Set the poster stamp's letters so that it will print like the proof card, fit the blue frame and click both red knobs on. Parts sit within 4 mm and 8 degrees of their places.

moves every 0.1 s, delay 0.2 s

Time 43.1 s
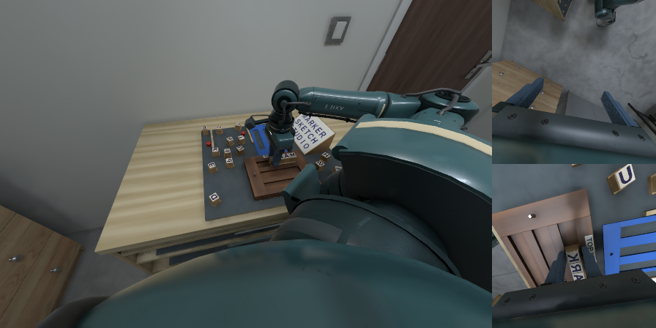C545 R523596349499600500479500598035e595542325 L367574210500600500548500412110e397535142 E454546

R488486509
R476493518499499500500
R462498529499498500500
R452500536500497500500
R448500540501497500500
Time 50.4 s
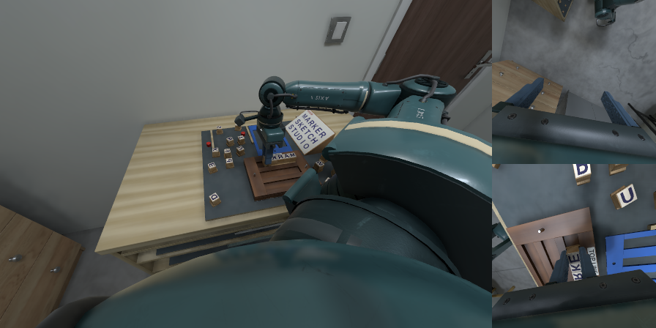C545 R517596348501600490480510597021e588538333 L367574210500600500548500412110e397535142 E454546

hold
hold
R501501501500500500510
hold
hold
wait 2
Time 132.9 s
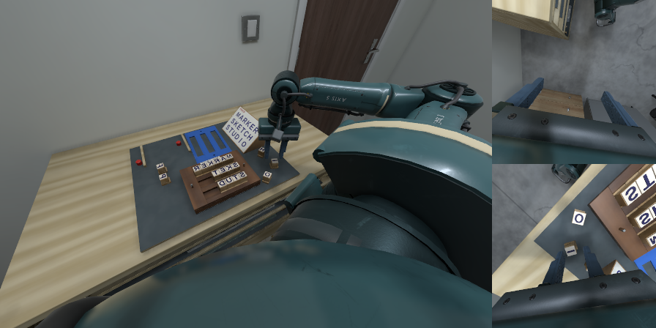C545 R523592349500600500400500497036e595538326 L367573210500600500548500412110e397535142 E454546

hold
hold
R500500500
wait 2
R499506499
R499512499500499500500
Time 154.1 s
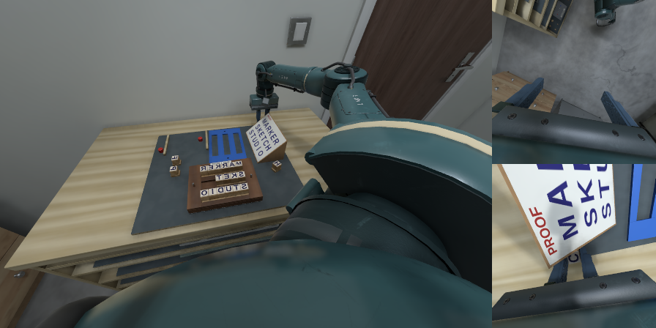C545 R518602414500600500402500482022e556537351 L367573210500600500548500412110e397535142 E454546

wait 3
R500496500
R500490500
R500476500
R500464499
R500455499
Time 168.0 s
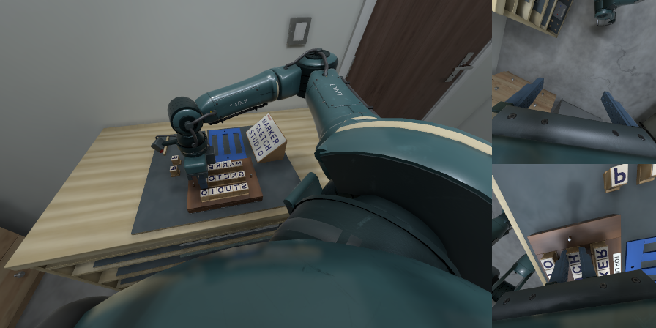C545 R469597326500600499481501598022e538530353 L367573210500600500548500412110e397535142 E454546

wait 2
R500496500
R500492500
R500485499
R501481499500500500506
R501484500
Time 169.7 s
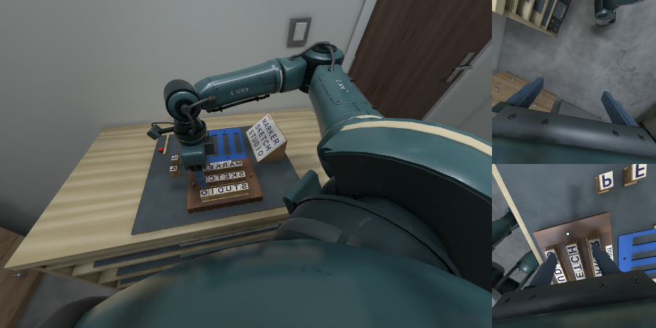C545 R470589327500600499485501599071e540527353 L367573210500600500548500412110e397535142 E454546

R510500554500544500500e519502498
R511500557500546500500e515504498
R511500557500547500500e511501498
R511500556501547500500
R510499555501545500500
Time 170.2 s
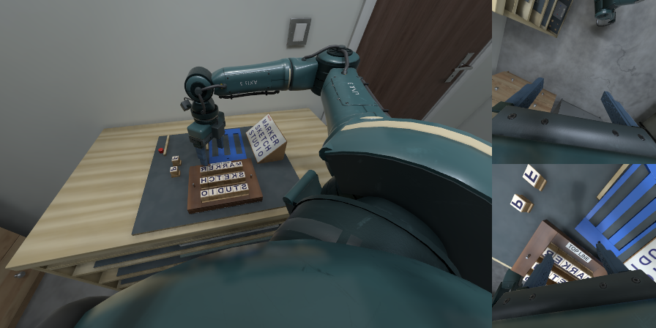C545 R474590349500600499544501590081e549529352 L367574210500600500548500412110e397535142 E454546

R510500550500541500500
R508500542500534500500
R505500527501522500500
R502499513501511500500
R500500504
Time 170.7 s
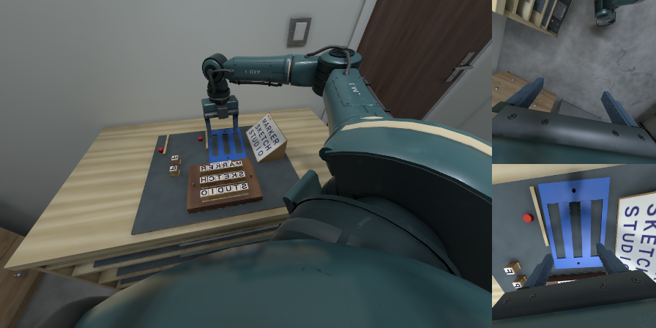C545 R480589379500600499597501525081e549529352 L367573210500600500548500412110e397535142 E454546

R500500501
R500501500
R500502500
R500508500
R500515500
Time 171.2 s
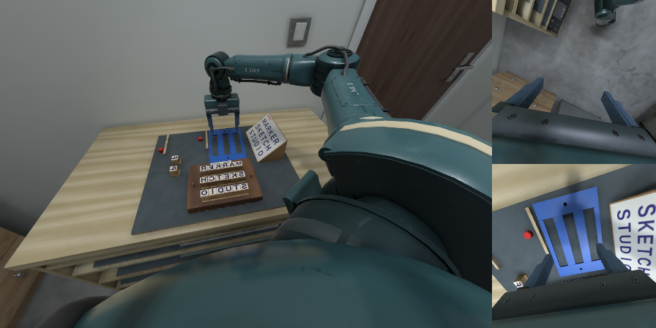C545 R480589382500600500599500516081e549529352 L367573210500600500548500412110e397535142 E454546

R500520500
R500521500
R500516500
R500509500
R499504500
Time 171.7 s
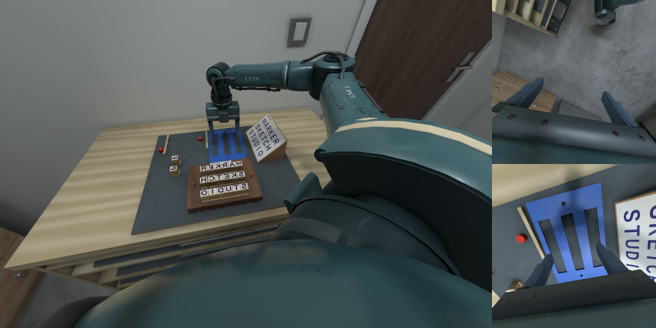C545 R480597382500600500599500516081e548532352 L367573210500600500548500412110e397535142 E454546

hold
R500500500
hold
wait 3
R500505500
R501510500500501500500
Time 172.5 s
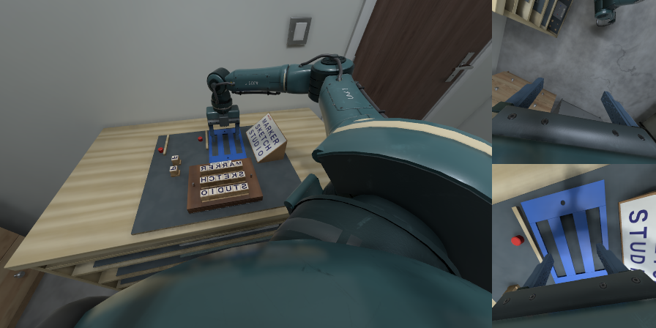C545 R480599382500600500599500516081e548533352 L367573210500600500548500412110e397535142 E454546

R501513500e499500500
R500511500
R499508500
R500506500
hold
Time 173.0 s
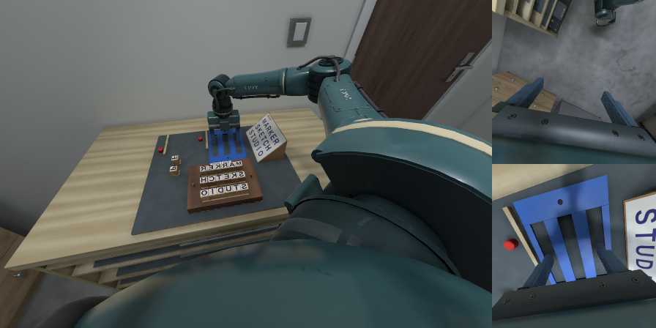C545 R480604382500600500599500515081e547533352 L367573210500600500548500412110e397535142 E454546

hold
R500500500500500499460
R500500500500500499460
R500500500500500500460
R500500500500500501460
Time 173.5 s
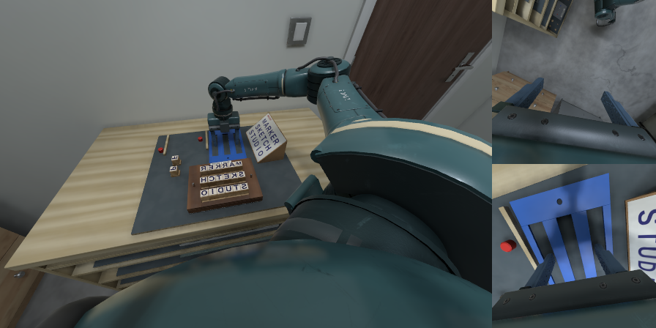C545 R480605382500600500599500515072e547534353 L367573210500600500548500412110e397535142 E454546

R500500500500500500490
R500501500500500500490
R500500500500500500490
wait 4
R500495500
R500487500
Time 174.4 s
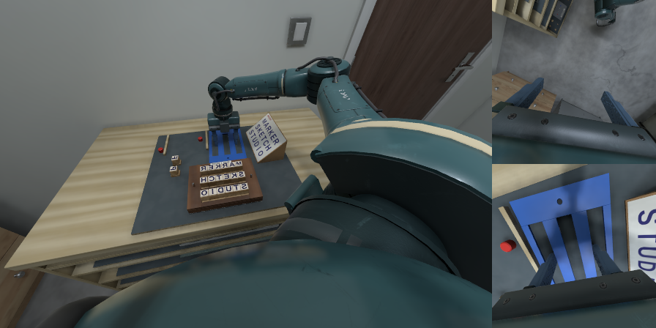C545 R480605382500600500599500515067e547534353 L367573210500600500548500412110e397535142 E454546

R500470499
R500454499
R500445500
R500447499
R500462499
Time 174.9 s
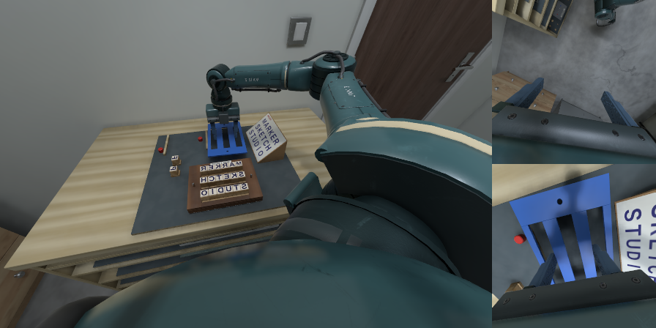C545 R480594382500600500599500515067e548530352 L367573210500600500548500412110e397535142 E454546

R500479500
R500492500
hold
hold
hold
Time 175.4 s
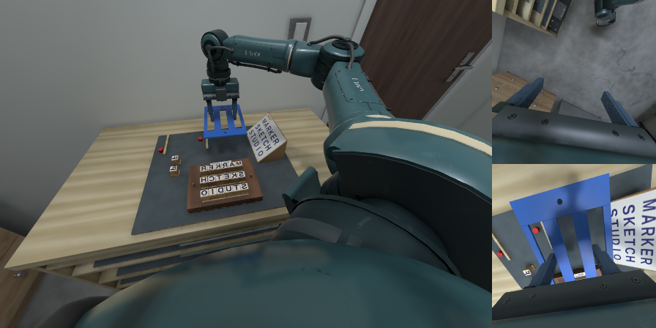C545 R480577382500600500599500515067e548526351 L367573210500600500548500412110e397535142 E454546

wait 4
B500500497
B500501490
B500502480
B500502469
B500503459
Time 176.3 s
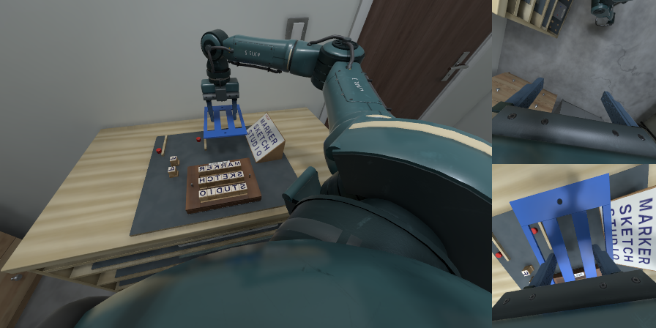C545 R480577382500600500599500515067e548526352 L367573210500600500548500412110e398535141 E454546

B500504450
R500500500 B500504442
R500500500 B501504434
B501505428
B501506423
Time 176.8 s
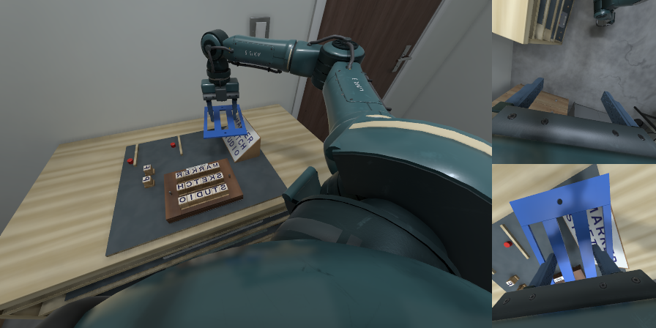C545 R480577382500600500599500515067e549526352 L367573210500600500548500412110e398535142 E454546

B500506419
B500506418
B501506418
B501506419
B501505421
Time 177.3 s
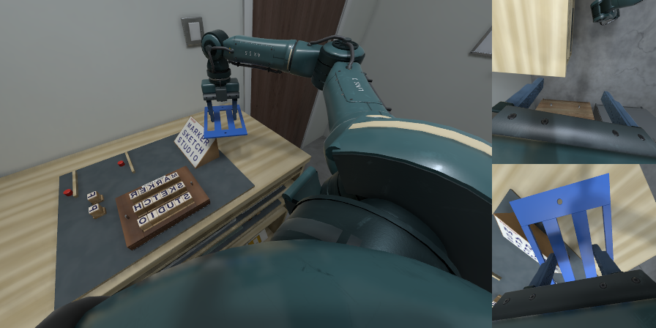C545 R480577382500600500599500515067e545526353 L367573210500600500548500412110e400535139 E454546

B501505426
B501505430
B500504437
B500504445
B500503453
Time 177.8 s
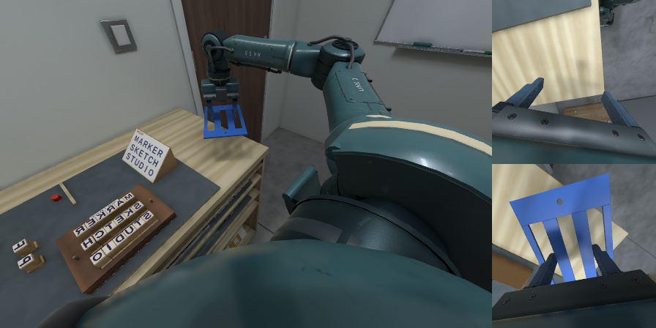C545 R480577382500600500599500515067e546526353 L367573210500600500548500412110e400535140 E454546

B500503462
B500502472
B500501483
hold
hold
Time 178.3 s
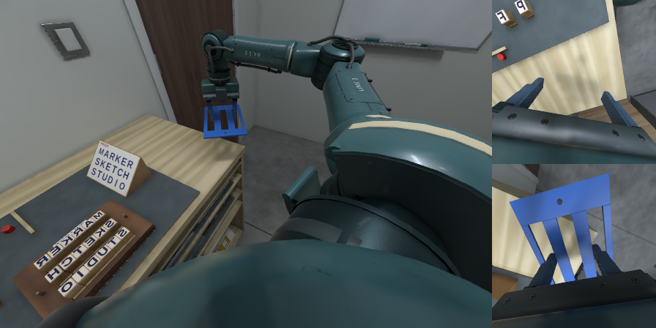C545 R480577382500600500599500515067e548526352 L367573210500600500548500412110e398535141 E454546

hold
hold
hold
E503500
E519500
E548500
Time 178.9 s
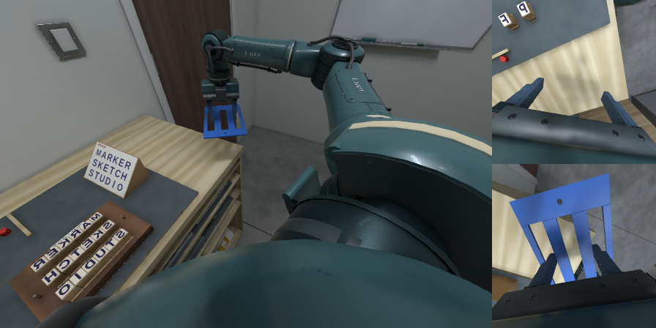C545 R480577382500600500599500515067e548526351 L367573210500600500548500412110e397535142 E454546

E582500
E613500
E635500
E643500
E636500
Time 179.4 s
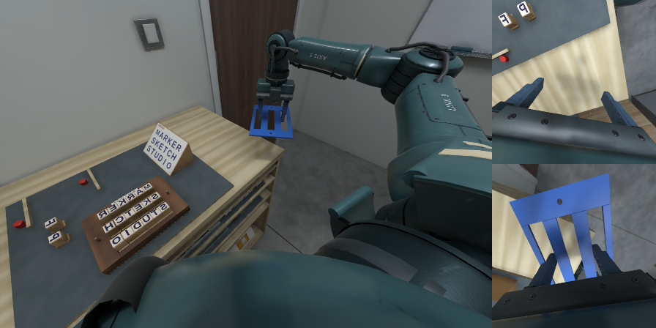C545 R533577379500600500598500480067e587526327 L367573256500600500515500401110e373535182 E474546

E616500
E583500
hold
hold
hold
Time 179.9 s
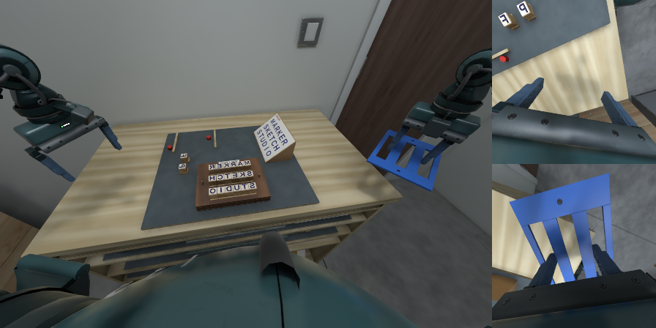C545 R611577334500600500570500428067e626526261 L404573326500600500456500410110e367535262 E508546

hold
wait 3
R496500500500498500500
R490500500500494500500
R476500501500486500500
R462499501500478500500
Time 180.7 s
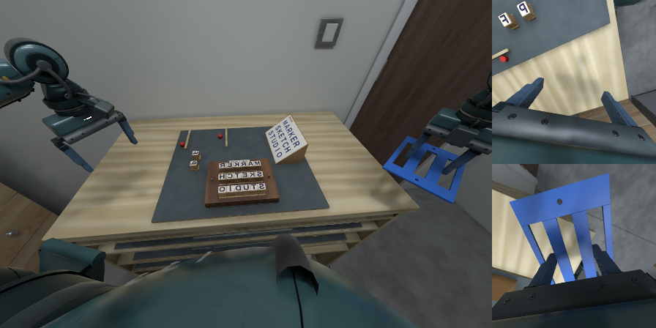C545 R617577326500600500565500424067e627526252 L412573333500600500450500413110e370535271 E512546

R451499501500471500500
R446499501500468500500
R445500501500467500500
R444501501500467500500e487494522
R444500501500468500500
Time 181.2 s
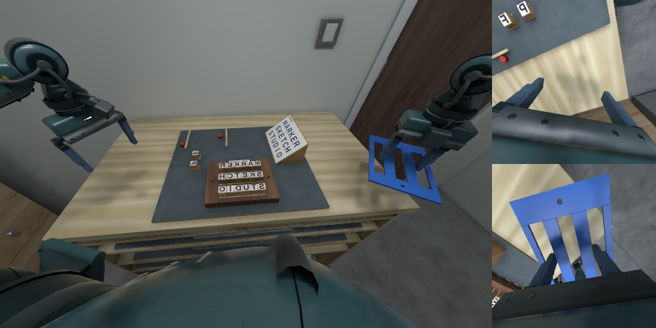C545 R597577326500600500590500457067e625525257 L412573333500600500450500413110e370535271 E512546

R444499501500468500500
R445500501500467500500
R444500501500467500500
R444500501500467500500
R445499501500468500500
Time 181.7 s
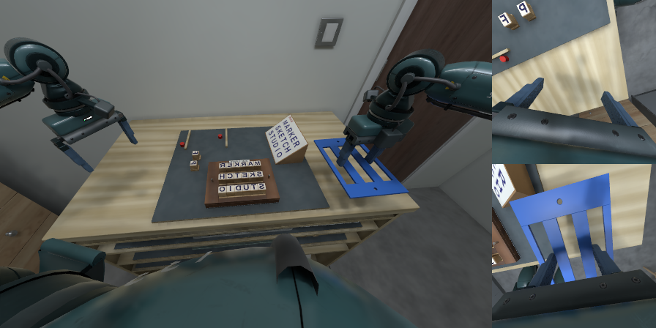C545 R568577327501600500599499516067e617523270 L412573333500600500450500413110e370535271 E512546

R445500501500468500500e468496528
R444500501500467500500e465496527
R444500501500467500500
R445500501500468501500
R445501501500468501500
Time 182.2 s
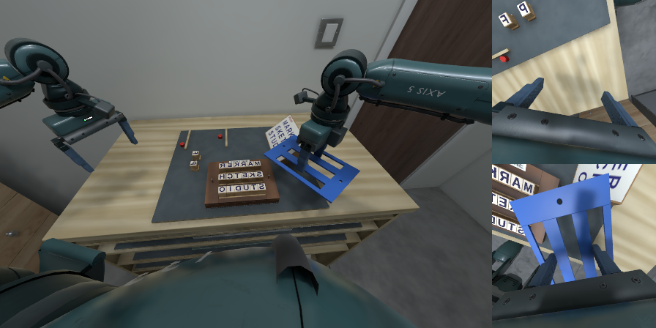C545 R539578328501600500572499569067e600522286 L412574333500600500450500413110e370535271 E512546

R445503501500468500500
R445510501500467500500
R448518501500469500500
R459523501501475500500
R470523500501482500500
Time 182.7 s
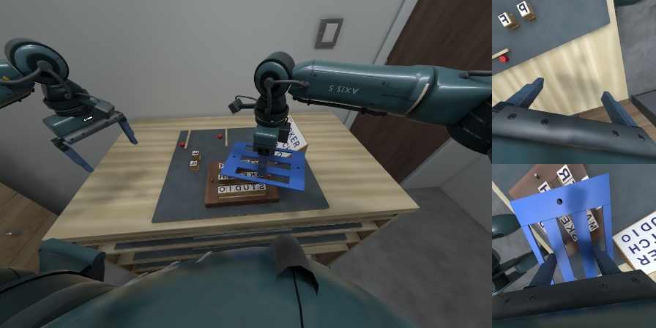C545 R510579328500600500520500598067e578524297 L412574333500600500450500413110e370535271 E512546

R484517500500490501500
R494510500
hold
hold
hold
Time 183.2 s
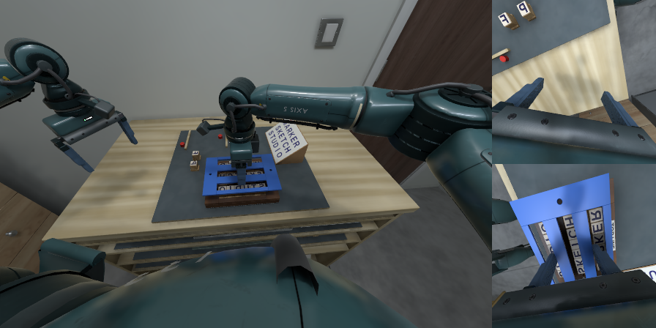C545 R496589329500600500492500600067e565529300 L412574333500600500450500413110e370535271 E512546

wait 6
R500499501
hold
hold
hold
R500502501
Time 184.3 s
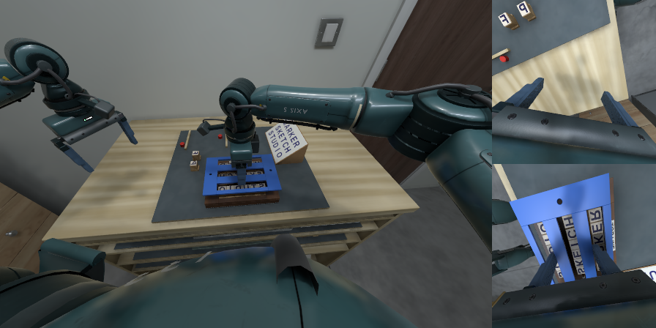C545 R496589329500600500492500600067e565530300 L412574333500600500450500413110e370535271 E512546

R500505502
R500507502
R500506501
R500504500
R500502500501500500500
R500501500
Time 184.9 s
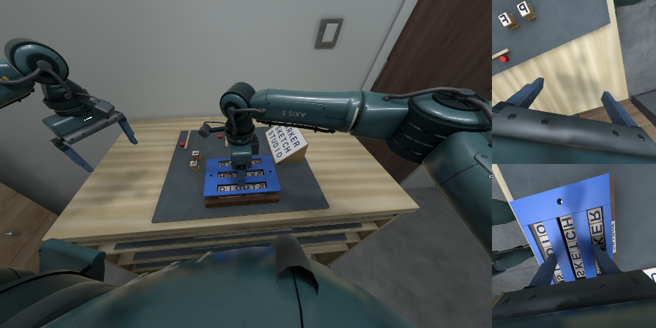C545 R496591330500600500492500600067e565531301 L412574333500600500450500413110e370535271 E512546

R500501500
hold
hold
hold
R500500500500500500510
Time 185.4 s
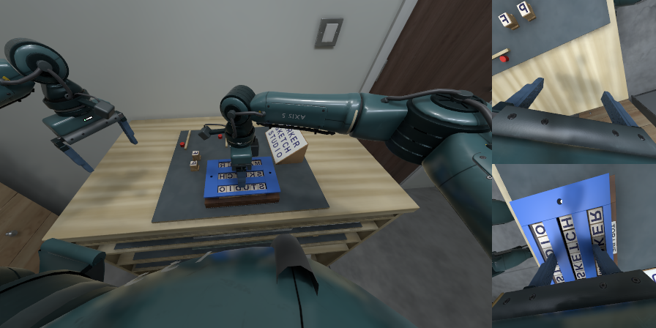C545 R496592329500600501492499600067e565531301 L412574333500600500450500413110e370535271 E512546

R500500500500500500508
hold
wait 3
R502497500500503500500 L503500500500497500487
R506494500500509500500 L507500499500492500474
R514490501500521500500 L518500498500480500500
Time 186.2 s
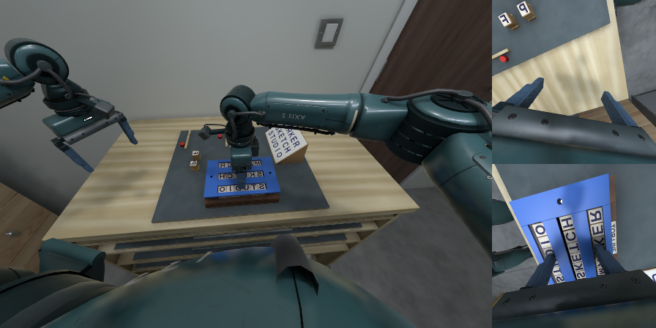C545 R496592329500600500492499600075e565531301 L412574333500600500450500413110e370535271 E512546

R521489502500533500488 L528500497500469500471
R527492502499541500500 L536500496500460500500
R530496502499546500477 L539499496499455499476
R531499502500548500500e527494492 L541500496499453499500
R531500502500547501482e527494491 L541500496500454499481
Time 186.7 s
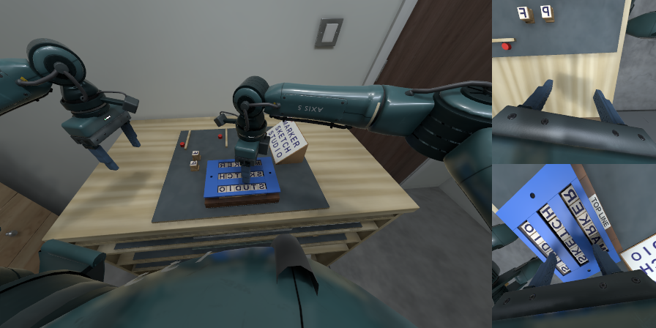C545 R504588330500600500535500594064e572528299 L422574331499600500489500401073e372535277 E512546

R531500502500547501500e525495491 L541500495500453499500
R529501502500546500483e522495491 L541500495500453499482
R523502502500538500500 L540503496499453500500e521493530
R517504501500528500483 L540507496499453500482e523494530
R510503501500515500500 L540516496500453499500e523497527
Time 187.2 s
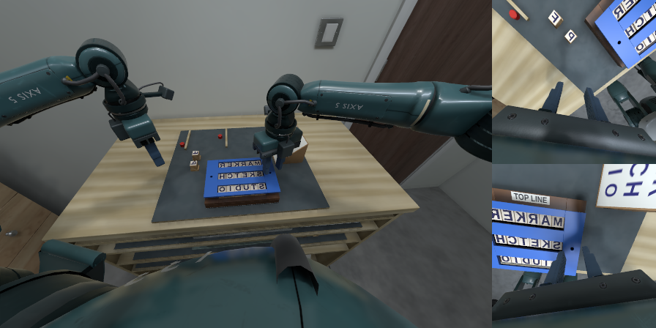C545 R519588331500600500591500542033e585526295 L442573329500600500561500421041e379533291 E512546

R504502501500506500485 L538524495500456499485
L530527497500464499500
L521526498500474499490
L512519499500485500500
L505510500500494500500
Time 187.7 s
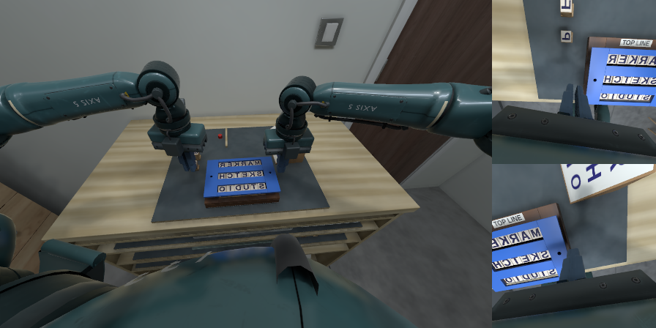C545 R525589331500600500600500508000e589525293 L464582326500600500600500495006e391532305 E512546

hold
L499501500
hold
hold
hold
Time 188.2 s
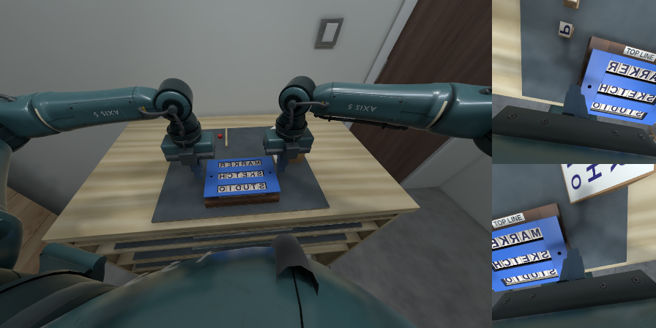C545 R525589331500600500600500508000e589525293 L467588326500600500600500509000e394534307 E512546

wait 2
R500503501 L500502503
R501505502 L501506506
R500506501 L501508505
R500505500 L501508502
R499505500 L501506500
R499504500 L501505500
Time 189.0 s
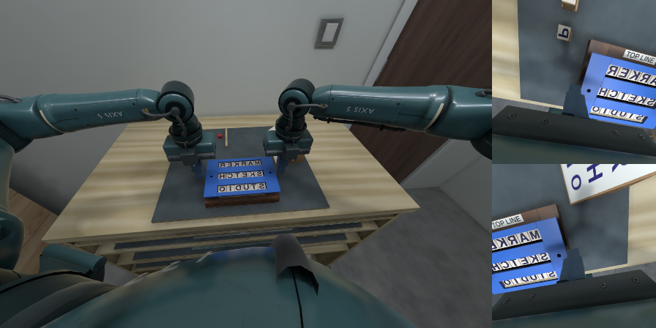C545 R525591332500600500600500508000e589526293 L467590328500600500600500508000e394535308 E512546

R498503500 L502503500
R497501500 L502501500
R497500500 L503500500
R498500500 L503500501
R499499500 L502499501
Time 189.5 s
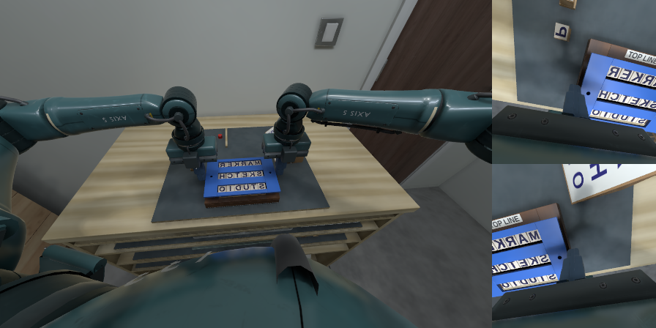C545 R524592332500600500600500508000e588527294 L468592328500600500600500508000e395536308 E512546

hold
R498499501 L501498501
R498499501
R498499501 L501499501
L501500501
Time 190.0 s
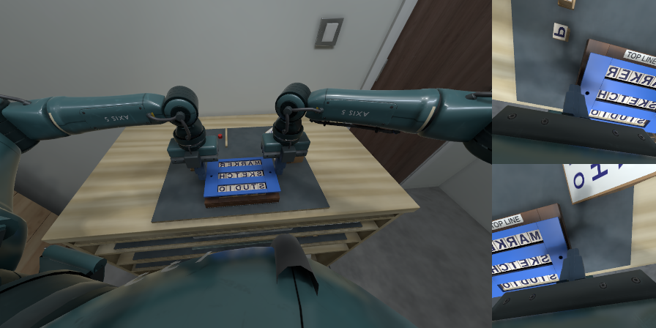C545 R524592332500600500600500508000e588527294 L468592328499600500600501508000e395536309 E512546

R498501500 L501501501
R498503500 L501503500
R498505500 L501504500
R498505500 L501506500
R498506500 L501507500
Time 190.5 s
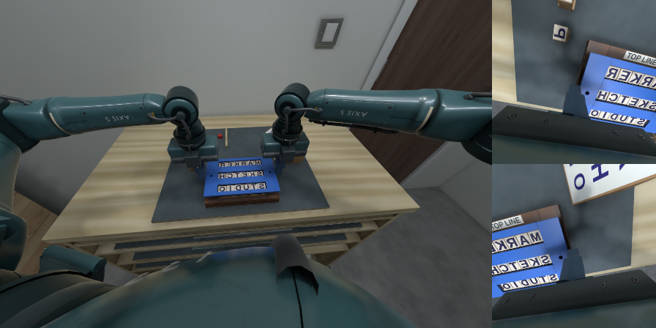C545 R524593332501600500600499508000e587527294 L468593328499600500600501508000e395536309 E512546

R499508500 L501508500
R499508500 L501507501
R499507500 L501507501
R498505500 L501505500
R498504500 L501504500
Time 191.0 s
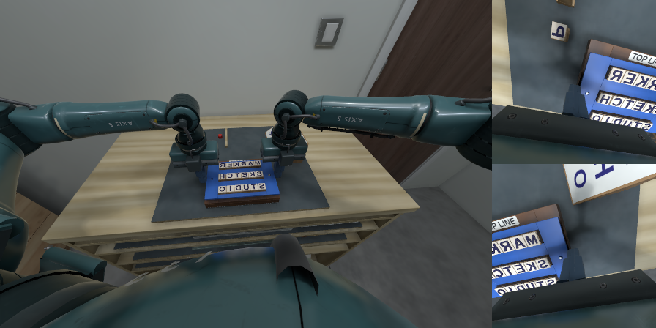C545 R524596332500600500600500508000e587529294 L468596328499600500600501508000e395538309 E512546

hold
R499501499 L501501500
hold
hold
hold
R500501500 L500500500
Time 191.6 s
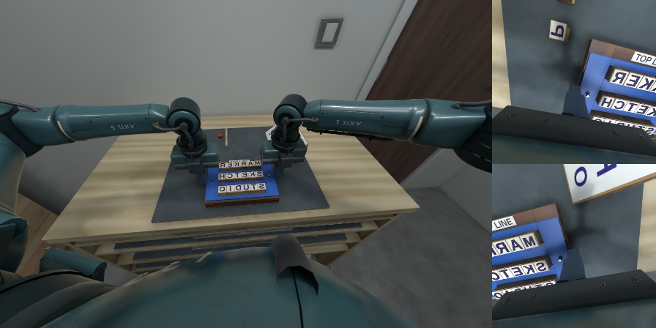C545 R524598332500600501600500508000e587530295 L468598328499600500600501508000e395538309 E512546

R501500500 L499500500
R503499500 L497499500
R504498500 L497497500
R506495499500501500500 L498494500
R511490495500503500500 L499491501500500500510
R525478488500507500500 L500484505500497500508
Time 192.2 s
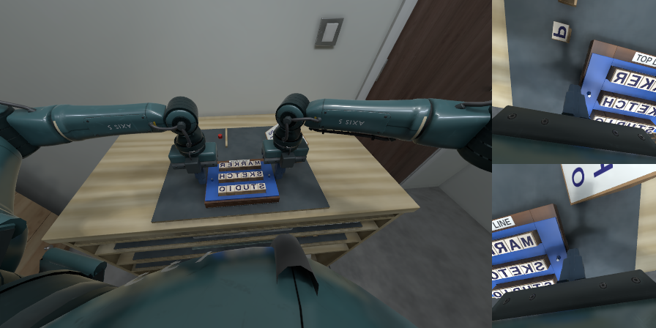C545 R525598332500600500600500508000e588530294 L467597328500600500600500508000e394538308 E512546

R539466482500510500500 L501479513500491500517
R550457477500513500500 L503483531500479500500
R556454473499515500500 L504492548500468500521
R559459472499516500500 L505497561500460499500e524495517
R560469472499516500500 L506498567500456499506
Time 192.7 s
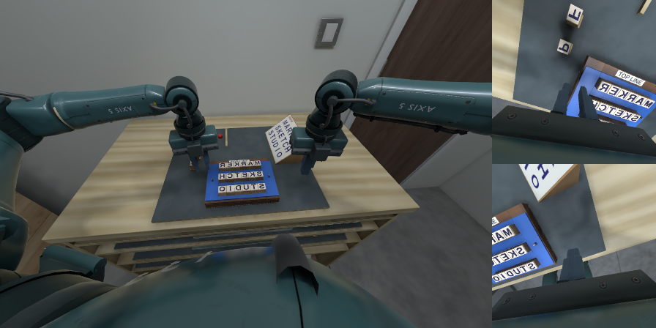C545 R543582324500600501600500491000e603523285 L468590338500600500596500529024e396536310 E512546

R559482472499515500500 L506499569501454500500
R558493472499515500500 L505502568501454500500
R555498475499514499500 L504505563501458500500
R550500477500513499500 L504509558501462500500
R550500476500513500500 L504514552501466500500
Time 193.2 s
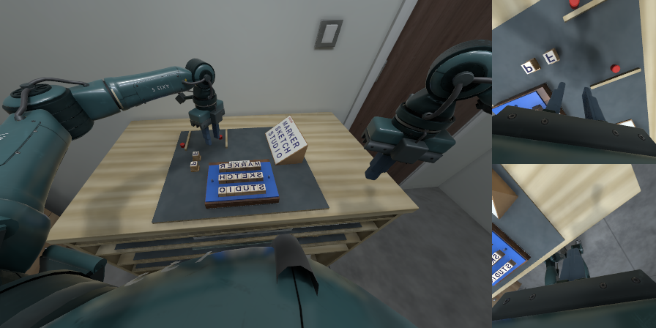C545 R573572309499600501593501464000e624521258 L471591372500600499546501589034e413536320 E512546

R554500474499515500500 L504520545501471500500
R557500473499515500500 L502520531501480500500
R559500473500515499500 L501515516501490500500
R556500473500515499500 L500507505
R550500475500514500500 L500502501
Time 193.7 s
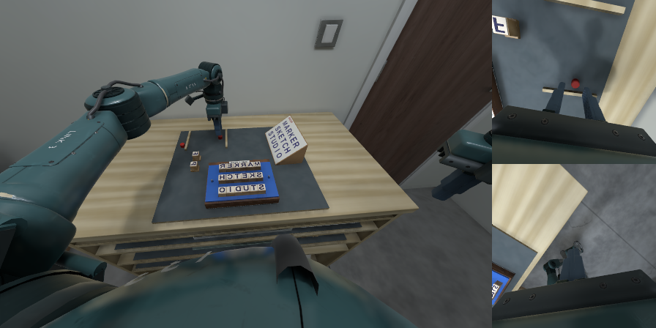C545 R601571296499600500581501442000e633528232 L473599393500600499498501600034e438539326 E512546

R539500481499511500500 L499501501501500501500
R524501489499506499500
R511500495500503499500
R504500499500501500500
hold
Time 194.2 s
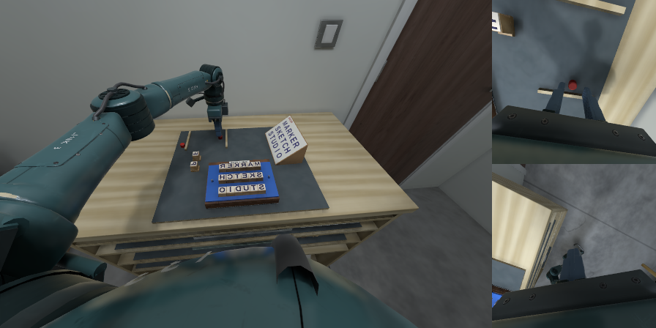C545 R621572286500600500569500427000e633534215 L473600394500600500497500600034e439540326 E512546

hold
R499500500
hold
L501501499
L501507498
